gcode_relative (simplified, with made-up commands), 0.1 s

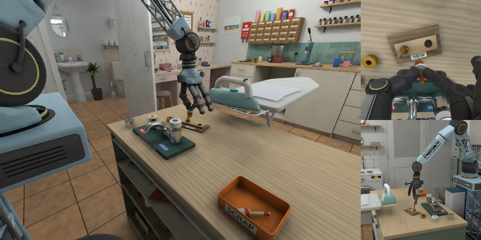R 664 100 125, 1 -9 -100, 0 -100 9, 3, tips 0 -14 176, 30 100 175, 0 12 178, -30 104 172. Camera 129 -455 386, 59 70 -40, 76 -65 -1

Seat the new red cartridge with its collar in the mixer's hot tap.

G91 G1 X-16.2 Y10.3 Z1.1 A0.2 B0.1 C10.5 S0.0
M100 (index) 0.0 -0.9 0.5
M100 (ring) 0.0 -1.1 0.2
